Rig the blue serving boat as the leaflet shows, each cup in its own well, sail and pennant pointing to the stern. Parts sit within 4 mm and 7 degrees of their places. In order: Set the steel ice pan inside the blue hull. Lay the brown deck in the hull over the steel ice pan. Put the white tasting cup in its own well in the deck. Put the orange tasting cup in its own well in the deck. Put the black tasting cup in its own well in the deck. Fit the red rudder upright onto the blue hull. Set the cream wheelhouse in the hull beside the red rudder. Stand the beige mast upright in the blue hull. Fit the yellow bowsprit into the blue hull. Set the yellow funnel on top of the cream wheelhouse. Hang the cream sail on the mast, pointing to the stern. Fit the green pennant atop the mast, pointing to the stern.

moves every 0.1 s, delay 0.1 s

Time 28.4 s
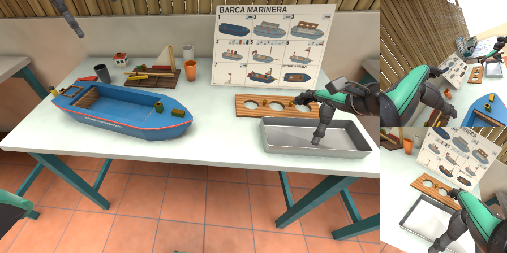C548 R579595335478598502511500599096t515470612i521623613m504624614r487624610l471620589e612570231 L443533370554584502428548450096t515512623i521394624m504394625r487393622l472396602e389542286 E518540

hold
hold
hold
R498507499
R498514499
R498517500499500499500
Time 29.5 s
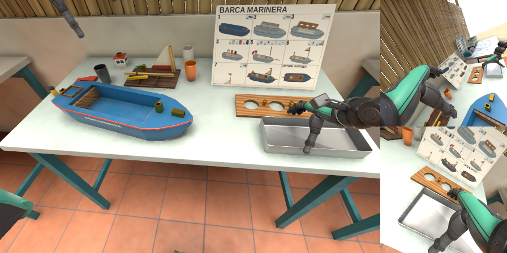C548 R577606335480598501512501599096t515470612i521623613m504624614r487624610l471620589e610573230 L443533370554584502428548450096t515512623i521394624m504394625r487393622l472396602e389542286 E518540

hold
R500503500
hold
hold
Rt500503502i500496503m500497503r500497502l501497503
Rt500505503i500494504m500495504r500495504l501495505
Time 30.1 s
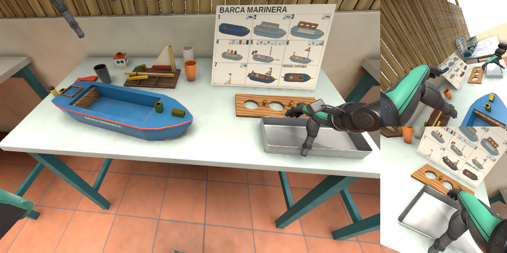C548 R577608335480598501512501599096t515470612i521623613m504624614r487624610l471620589e610574230 L443533370554584502428548450096t515512623i521394624m504394625r487393622l472396602e389542286 E518540

Ri500494504m500495504r500495504
Ri500494504m500494504r500495504l500495504
Ri500495503m500494504r500495504l500495504
Rt500501501i500495503m500494503r500494503l500495504
Rt500503502i501500500m500494503r500494503l500495504
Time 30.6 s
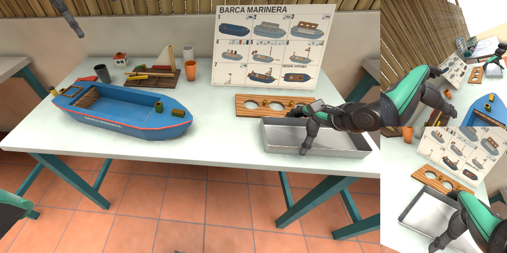C548 R577608335480598501512501599096t515475616i521616618m504616620r488617616l472613596e610574230 L443533370554584502428548450096t515512623i521394624m504394625r487393622l472396602e389542286 E518540

Rt500504502i500501499m500495503r500494503l500495504
Rt500505503m500496503l501500500
Rt500506502i500496502m500499500r500497502l500496503
Rt500517505i500489504m500496499r500498501
Rt501529507i499483506m500492500r500495501l500495503
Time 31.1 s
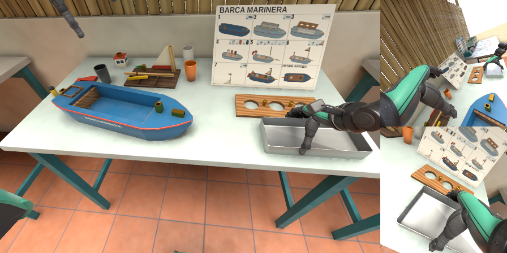C548 R577608335480598502512501599096t515478618i521615619m504612623r488612619l472610599e610574230 L443533370554584502428548450096t515512623i521394624m504394625r487393622l472396602e389542286 E518540

R499499499t501531507i499484505m500490501r500493502
R500494500t500531506i499483505m500488502l500494504e503495501
R500487500t498531506r501495502l500498501
R500481501i500483505l500496502
R500479500t495531505r501494502l501495503
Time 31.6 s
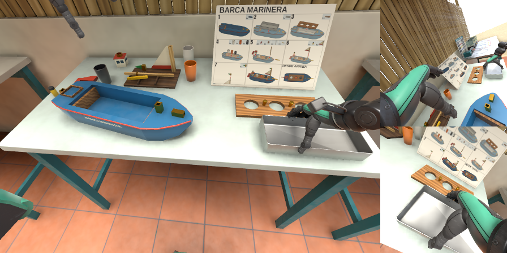C548 R577605335480598501512501599096t518481619i520612620m504611622r487611620l472607600e611572230 L443533370554584502428548450096t515512623i521394624m504394625r487393622l472396602e389542286 E518540

R500480500l500498502
R500485500t495530505i501481506m501487502r500493502l499503498
R500491500
hold
Rt495529504r501491502
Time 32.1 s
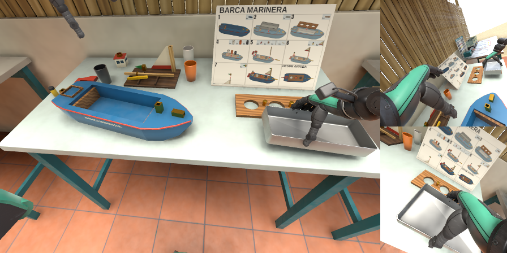C548 R577598335479598501512501599096t517482620i520614620m504612622r488612619l472606601e611570232 L443533370554584502428548450096t515512623i521394624m504394625r487393622l472396602e389542286 E518540

hold
Rt494528504i501479506l500499501
hold
Rt494527504m500485502r500492502l500498501
Rl500497502
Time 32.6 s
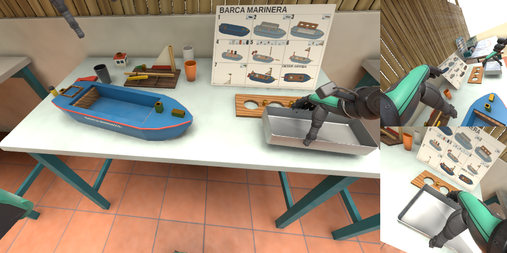C548 R577598335479598501512501599096t516483620i521614620m504613622r488612619l472607601e611570232 L443533370554584502428548450096t515512623i521394624m504394625r487393622l472396602e389542286 E518540

R500497500
R500488500
R500476500
R500462499
R500452499
R500445500
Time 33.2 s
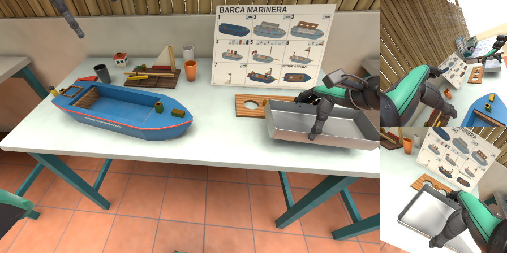C548 R577587335479598501512501599096t515482620i521613620m504612623r488612619l472605602e612566235 L443533370554584502428548450096t515512623i521394624m504394625r487393622l472396602e389542286 E518540

R500443500t495526504i501479506l500498501
R500446500
R500451500
R500462499l499500500
R500473499
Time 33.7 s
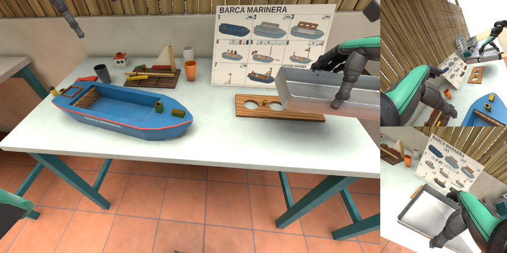C548 R577562335479598501512501599096t515482620i521613620m504612623r488612619l472605602e612559242 L443533370554584502428548450096t515512623i521394624m504394625r487393622l472396602e389542286 E518540

R500486500
hold
Rt495525504r500491503l500499501
hold
hold
Rt495524504i501478506l500497502 B503503507
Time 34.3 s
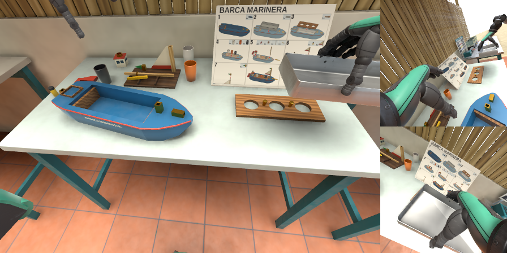C548 R577556335479598501511501599096t515482620i521613620m504612623r488612619l472606601e612556245 L443533370554584502428548450096t515512623i521394624m504394625r487393622l472396602e389542286 E518540

B509508518
B516514532
B522519544
Rt496524504i501480506r500491503l500499500 B527525555
B531529564
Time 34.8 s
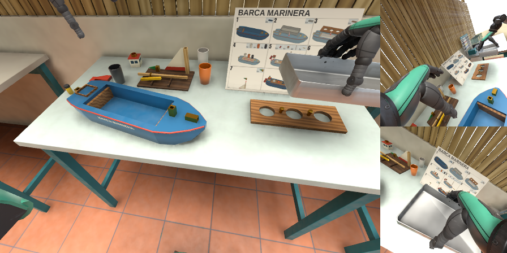C548 R577556335479598502511501599096t515481620i521613620m504612623r488612619l472604602e611556245 L443533370554584502428548450096t515512623i521394624m504394625r487393622l472396602e389542286 E518540

Rr500490503l499501500 B534532571
B536534575
B537535576
B536534575
B534533572
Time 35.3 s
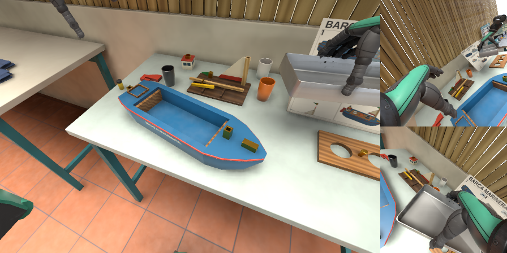C548 R577556335479598501511501599096t515482620i521613620m504612623r488612619l472605602e612556245 L443533370554584502428548450096t515512623i521394624m504394625r487393622l472396602e389542286 E518540

B532530566
B528526557
Rt497523504i501479506r500489503 B523520547
B517515535
B511509521
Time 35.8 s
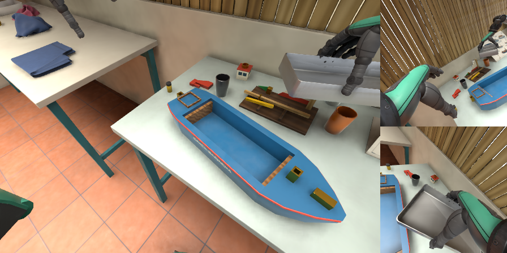C549 R577556335479598501511501599096t515482620i521613620m504612623r488612619l472605602e612556244 L443533370554584502428548450096t515512623i521394624m504394625r487393622l472396602e390542285 E518540

hold
hold
hold
hold
R499499501500501500500
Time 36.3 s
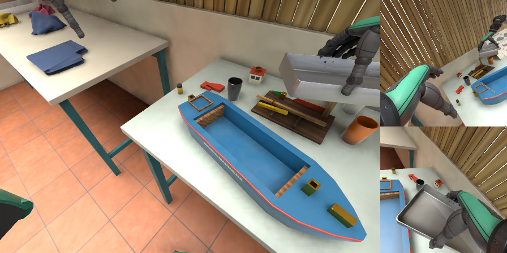C548 R577556335479598501511501599096t515482620i521613620m504612623r488612619l472605602e612556245 L443533370554584502428548450096t515512623i521394624m504394625r487393622l472396602e389542286 E518540

hold
hold
hold
R488501500499505502500
R475505501497510504500
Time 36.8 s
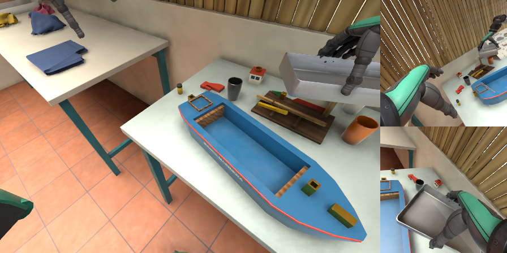C548 R577556335479598502512501599096t515482620i521613620m504612623r488612619l472605602e612556245 L443533370554584502428548450096t515512623i521394624m504394625r487393622l472396602e389542286 E518540

R463508502496513505500
R459508502496515505500
R458507501497516505500
R459507501499517504500t497522504i502478506m499485502r499489503l500499500
R459508501500517502500
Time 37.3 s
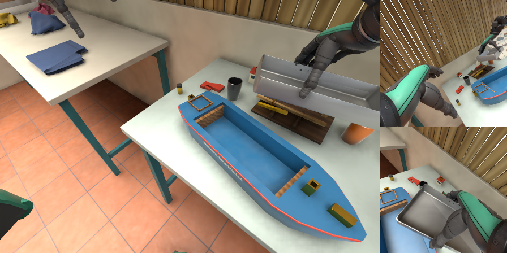C548 R560559336471596502535509593096t515482620i521613620m504612623r488612619l472605602e605559253 L443533370554584502428548450096t515512623i521394624m504394625r487393622l472396602e389542286 E518540

R458508501501517502500
R458508500503518501500l500501499
R459508500505518501500
R461507499506517500500e474503517
R463508499507516500500e473502516
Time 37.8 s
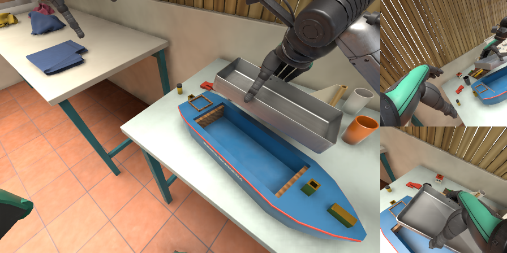C548 R538564337470594515562507578096t516481620i521613620m504611623r487611619l472605601e592562263 L443533370554584502428548450096t515512623i521394624m504394625r487393622l472396602e389542286 E518540

R467509499506514500500e475502513
R473511500505511500500e481499511
R484512500503507500500e493494506
R493514500e503493502
R499509499500501500500e505495500
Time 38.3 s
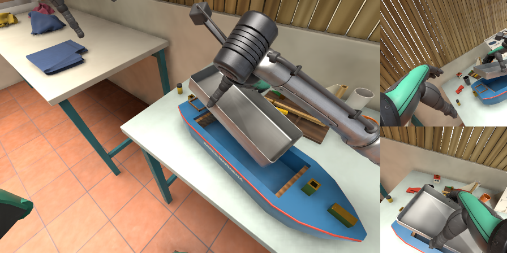C548 R523571338476592531579500562096t516481620i521613620m504611623r487611619l472605601e583561269 L443533370554584502428548450096t515512623i521394624m504394625r487393622l472396602e390542286 E518540

hold
hold
Rt495523504m500486502r500489503
R500499500
hold
hold
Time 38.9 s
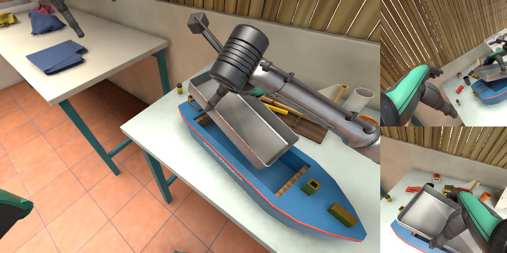C548 R523572338476592531579500561096t516481620i521613620m504611623r488611619l472606601e583561269 L443533370554584502428548450096t515512623i521394624m504394625r487393622l472396602e389542286 E518540

hold
R498500499503502494500e498491505
R496501499506504490500e496483509
R496504500505504491500l500499501e497484508
R498507500502502495500e499490504
R499508499e501494501
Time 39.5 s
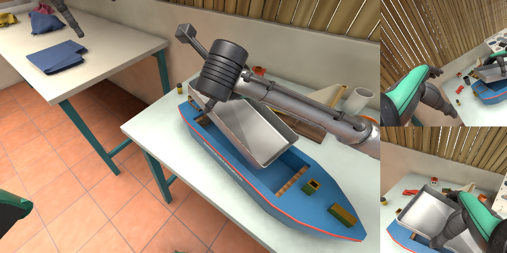C548 R522573338486592537581489558096t516481620i521613620m504611623r488611619l472605601e582556271 L443533370554584502428548450096t515512623i521394624m504394625r487393622l472396602e389542286 E518540

R499507498e501495501
R497504497e500494502
R495503496e500494502
R496504497499500501500e501494501
R500508499497499503500e505497499
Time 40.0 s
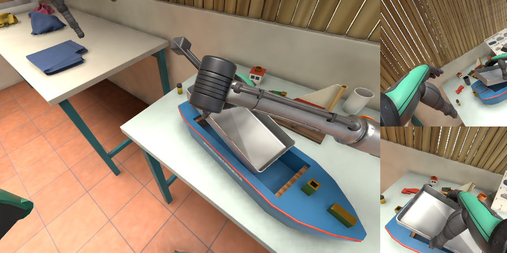C548 R521577337488592538581487557096t516481620i522613620m504611623r488611619l472605601e583553272 L443533370554584502428548450096t515512623i521394624m504394625r487393622l472396602e389542286 E518540

R503512501496499504500e507502496
R504514501497499505500e507506495
R504514502497499505500
R504516502496499504500
R503514502497499503500
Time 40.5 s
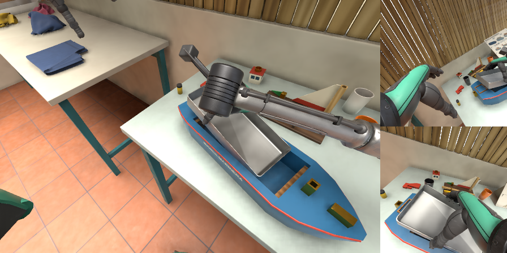C548 R522584338480593532580497560096t515481620i522612620m504612623r488611619l472605601e586555269 L443533370554584502428548450096t515512623i521394624m504394625r487393622l472396602e389542286 E518540

R502513500498499502500
R501511500
R500509500
hold
R500501499
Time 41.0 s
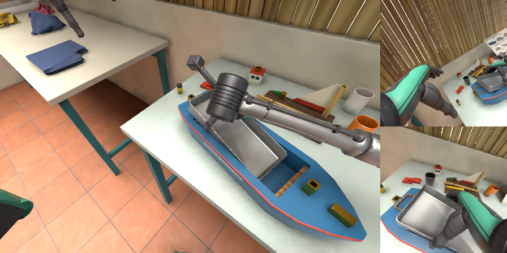C548 R522590338477593529580500560096t515481620i522612620m504611623r488611619l472605601e587558268 L443533370554584502428548450096t515512623i521394624m504394625r487393622l472396602e389542286 E518540

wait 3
R500501500t498511503i500489504m500493502r500494502
Rt499500500i500500501m500500501r500500501
Rt500499499i500501499m500501499r500501499l500501499
Rt500499499i500501499m500501498r500501499l500502499
Rt500499499i500501499m500502498r500502498l500503498
Rt499498498i500502498m500503498r500503498l500503498
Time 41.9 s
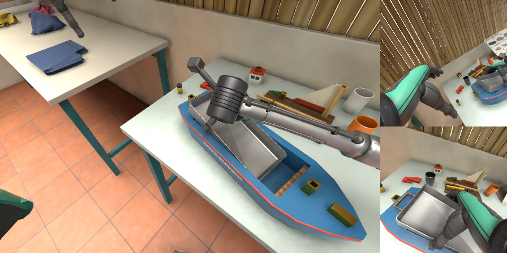C548 R522591338477593529580500560096t516479618i522615619m504614622r488613618l472607600e587558268 L443533370554584502428548450096t515512623i521394624m504394625r487393622l472396602e389542286 E518540

R500499499t499493495i500508494m500508494r500508494l500510492
Rt499493494i500507494l499510492
Rt498496497i500504497
Rt500500499i500499500
hold
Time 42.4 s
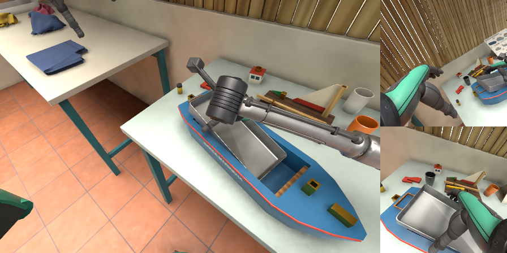C548 R522591338477593529580500560096t514472613i522622613m504621616r488621612l472617592e587558268 L443533370554584502428548450096t515512623i521394624m504394625r487393622l472396602e389542286 E518540

Rt501500500
R500495499
R502486497
R503479496
R503479496e504490501
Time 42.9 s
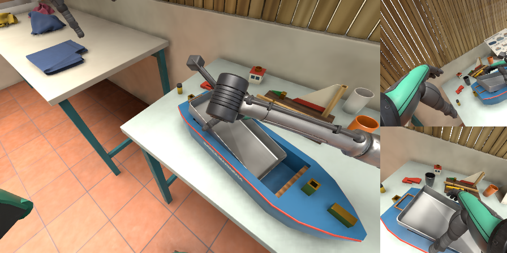C548 R523587337478593530580500560096t515473614i522621614m504622616r488622612l471618591e588557268 L443533370554584502428548450096t515512623i521394624m504394625r487393622l472396602e389542286 E518540

R503485496
R501492498
hold
hold
hold
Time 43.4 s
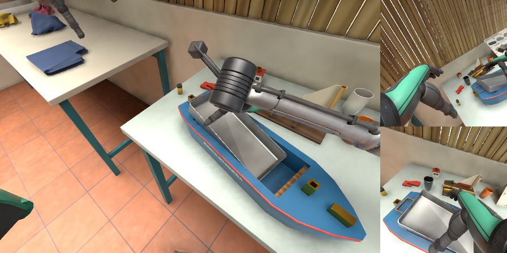C548 R524583336477593529580500560096t515473614i522621614m504622616r488622612l471618591e588555269 L443533370554584502428548450096t515512623i521394624m504394625r487393622l472396602e389542286 E518540

hold
R501500498504497502500t500504503i500497503m500494504r500495504l500495504
R502501496507493503500t500511507i500491507m500489508r500489507l500490508
R502502495508492503500t500512507i500490507m500488508r500488508l500490508
R502501495507493502500i500487507m500488506r500488506l500490507
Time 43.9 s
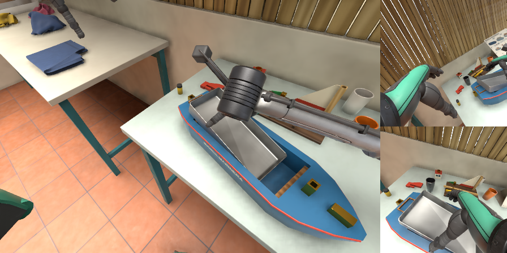C548 R524583335472590535575498566096t515481620i521614620m504613622r488612618l472610598e593556265 L443533370554584502428548450096t515512623i521394624m504394625r487393622l472396602e389542286 E518540

R501500497504496502500i500487506m500487503r500488503l501490507
R500500499501498501500t500503502i500489504m500488502r500488501l501491505
Rt500506503i500490502m500489501r500489500
Rt500510503i500490500m500488500r500488500l500496502
Rt500512502i500490500m500489500r500487500l500499501
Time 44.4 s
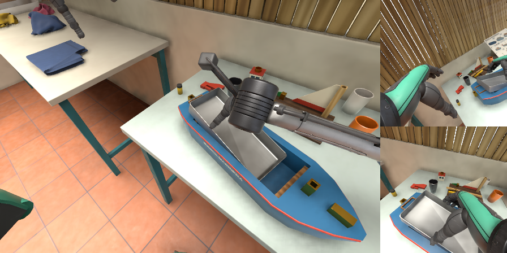C548 R524583335470588536572496569093t515488623i521597626m504596626r488596621l473598605e595557263 L443533370554584502428548450096t515512623i521394624m504394625r487393622l472396602e389542286 E518540

Rt500512501i500489500m500489500r500487500
Rt500509500i500489500m500489500r500495500l500499501
R500501500t500507499i500490500m500495500r499495500l500494503
R499509502t500509499i500496499m500496499l500490503
R497517503t500509500i500497500r500497500l500490503
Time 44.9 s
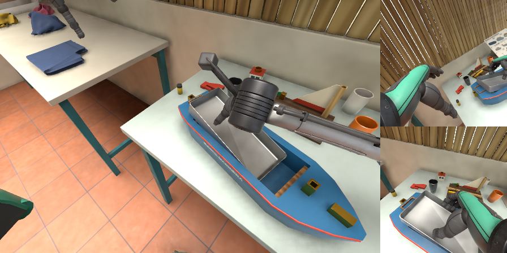C548 R524584335470588536572496569060t515506625i521580625m504581626r487582621l473592608e595558263 L443533370554584502428548450096t515512623i521394624m504394625r487393622l472396602e389542286 E518540

R497520504t500501500i500498500m500498500l500490501
R497518503t501511500i499492500m500496500e497505500
R497516503t500504500i499500500m500499500l499502498e497503500
R498513503i500502500l499501499e497504500
R499509502m500502500e498503500
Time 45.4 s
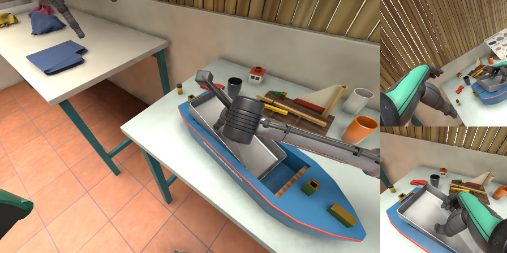C548 R522593337470588536572496569047t515515625i520577625m504578625r488580621l473583609e594560262 L443533370554584502428548450096t515512623i521394624m504394625r487393622l472396602e389542286 E518540

Rl500498500
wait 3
Rt499494500i500509500m500508500r500508500l500493500
Rt497486501i499506501m500514501r500514500l500487501
Rt496481499i500514499m501514501r500514500l500487500
Rt497481498i500514498m501514500r500512499
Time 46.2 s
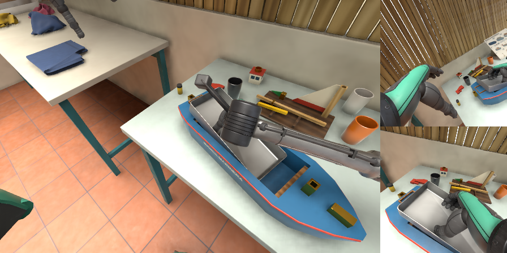C548 R522594337470588536572496569063t514507626i521586626m504585626r488589622l472573610e593561263 L443533370554584502428548450096t515512623i521394624m504394625r487393622l472396602e389542286 E518540

Rt496473493i501514498m501515500r500514498
Rt496473493r500514498
Rt496471491i500505500r500514498
R501500500t496469489i500504499m501515499r500514497
Rt497469490i500505499m500515499r500514497
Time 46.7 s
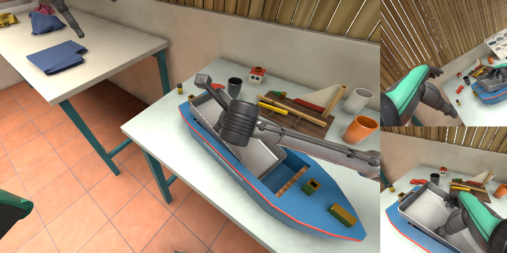C548 R522594337470588537573497568076t511505626i521602624m505589627r488594623l472568609e593561263 L443533370554584502428548450096t515512623i521394624m504394625r487393622l472396602e390542286 E518540

Rt496468489i500505499m499515499
hold
Rt496468489i501506498r499514497
R501500500i501512496m498515499
R501499497i502514494r499514497
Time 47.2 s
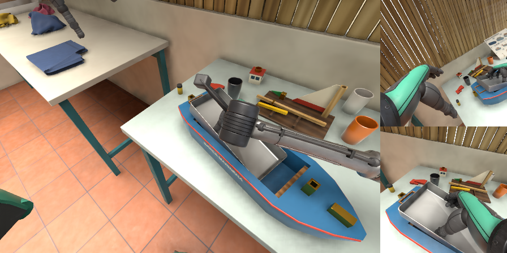C548 R522594337470588537574496568078t509505626i521605624m505591628r488596623l472568609e593561263 L443533370554584502428548450096t515512623i521394624m504394625r487393622l472396602e390542286 E518540

R500497493500499501500m497515499r499514496
R503497491499499501500m498515498r500514496
R506497490499499500500t501467489i503513494m499515498r500514496
R507499490498499499500
R507501490498499498500
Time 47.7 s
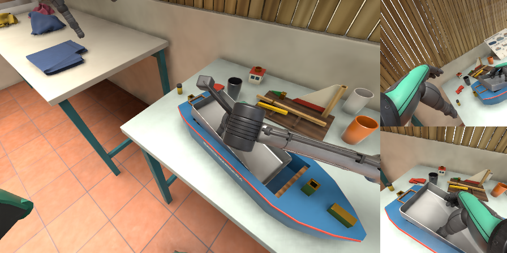C548 R523593333470588536573497568079t505506626i522606624m504594629r487598623l472568609e595561261 L443533370554584502428548450096t515512623i521394624m504394625r487393622l472396602e389542286 E518540

R506502491497499498500
R506502490497499498500t504471492i500508497m501511498
R506501490497499498500t506468491i499507497m501512498r500514496
R507502490498499498500t508465489i498507497m502512498
R506502491498499498500t509464488i498510495m502513497r500514496
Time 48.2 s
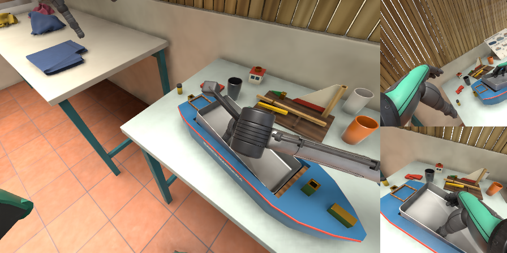C548 R527595328472590532573498568079t507506626i522607624m505595629r488599623l472568609e597561259 L443533370554584502428548450096t515512623i521394624m504394625r487393622l472396602e389542286 E518540

R506504491497500498500t509464488i497511495m501514498r499514496
R505508492497500497500t505464488i497510495m498514497r496514496
R504511494496501497500e499499501
R502512496496501497500e496499504
R502510498496501497500
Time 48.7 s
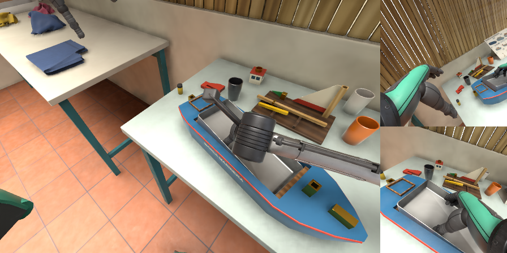C548 R528598326475593528572499569079t516508627i521607624m507597628r490600623l472568609e599561258 L443533370554584502428548450096t515512623i521394624m504394625r487393622l472396602e390542285 E518540

R502507497497501498500
hold
hold
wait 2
R501504499498501499500
R500508500495501497500
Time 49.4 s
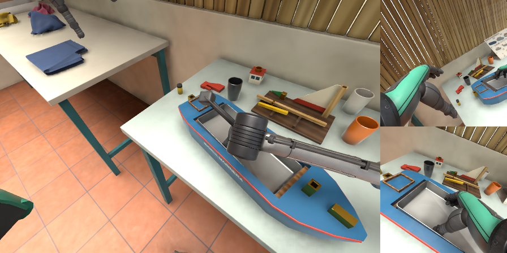C548 R528601326478594525572499569079t516508627i520607624m507597628r489600624l472568609e596562260 L443533370554584502428548450096t515512623i521394624m504394625r487393622l472396602e390542285 E518540

R499510502494500496500
R499509502495500496500
R499505502
R499502500
R500502500499500500500
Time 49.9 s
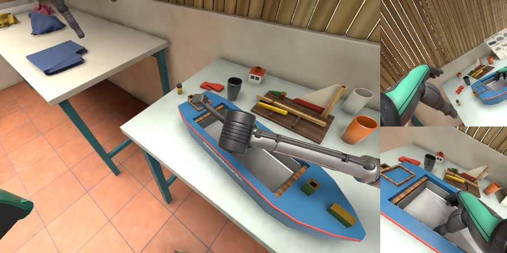C548 R528605328484597518573500569079t513507627i519607624m505597628r488601624l472568609e593562263 L443533370554584502428548450096t515512623i521394624m504394625r487393622l472396602e389542286 E518540

hold
Rt502487498i502496502m499506497r500503498l500516500
Rt502494498i502491502m499500497r500497498
Rt503497498i502487502m499496498r500494498
Rt503497497i500490500m499492498r500492499
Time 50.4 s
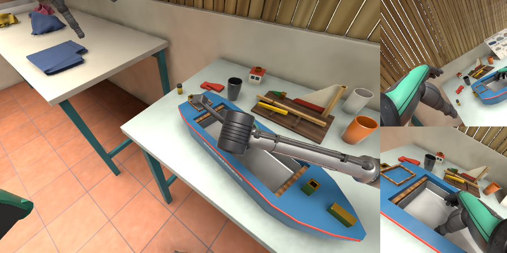C548 R528605327484597518573499569071t512510627i521599626m505593626r488597622l472582609e593562263 L443533370554584502428548450096t515512623i521394624m504394625r487393622l472396602e389542286 E518540

Rt503498498m499489499r500490499
R499500500i500493499m499495499r500488500
Rt502501500i500489500m499495500r500495500
R499500500t502505500i500498500m500499500r500496500l500501500
Rt502519497i500493500m500494499r500497500l500499500
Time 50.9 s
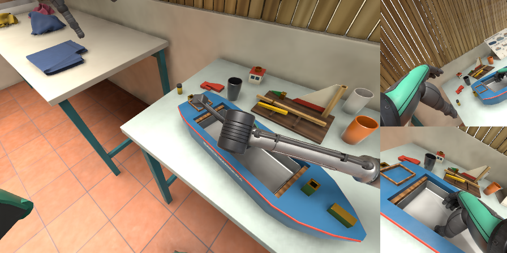C548 R527605327484597517573500569058t514512624i521587626m504583625r488584622l472584609e592562262 L443533370554584502428548450096t515512623i521394624m504394625r487393622l472396602e389542286 E518540

Rt503531493i500488499m500490498l500499500
Rt502523495i500487499m500492499l500499500
Rt499484502i500501500m500503501
R500498499
R500492500
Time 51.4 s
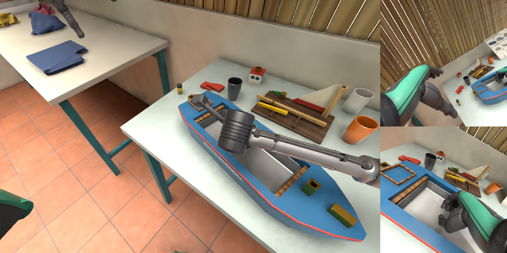C548 R527606327483597517573500569034t516528622i521577625m504577625r488581622l472583609e592562262 L443533370554584502428548450096t515512623i521394624m504394625r487393622l472396602e389542286 E518540

R500485500i500502500
R500478499
R501473498e502488504
R502470498e503486505
R503468498e503486504
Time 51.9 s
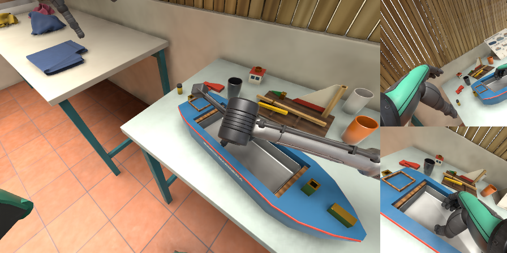C548 R527597327483597517573500569053t515513624i521581625m504581625r488581622l472583609e593559264 L443533370554584502428548450096t515512623i521394624m504394625r487393622l472396602e389542286 E518540

R502474498
R502480499
R500490499
hold
hold
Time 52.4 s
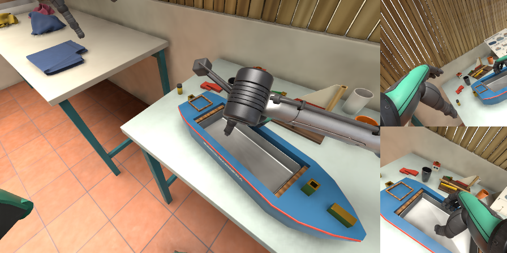C548 R528586326483597517573500569053t515513624i521581625m504581625r488581622l472583609e594555265 L443533370554584502428548450096t515512623i521394624m504394625r487393622l472396602e389542286 E518540

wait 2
E492500
E470502
E436504
E402506
E377508
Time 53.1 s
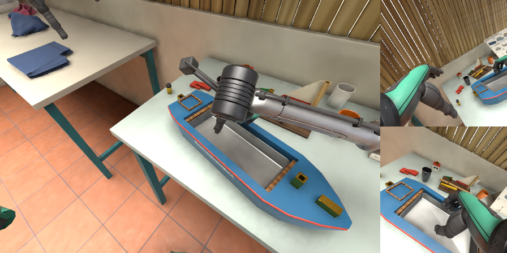C549 R514585329481597514562500578053t515513624i521581625m504581625r488581622l472583609e587554278 L423533360553584510436548440096t515512623i521394624m504394625r487393622l472396602e382541269 E510540

E366508
E372508
E393506
E428504
hold
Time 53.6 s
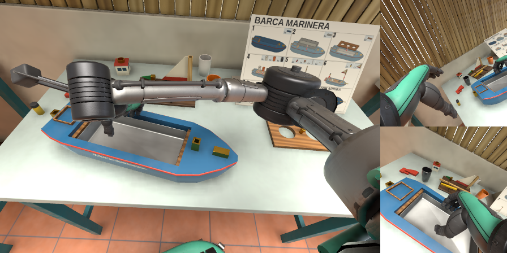C551 R452585318476597501504500600053t515513624i521581625m504581625r488581622l472583609e541554320 L360532289537584539483548414096t515512623i521394624m504394625r487393622l472396602e381541192 E474543

hold
hold
hold
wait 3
Rt500499500i500502500m500501500
Rt500492501i501509501m500506501r500491497l500497500
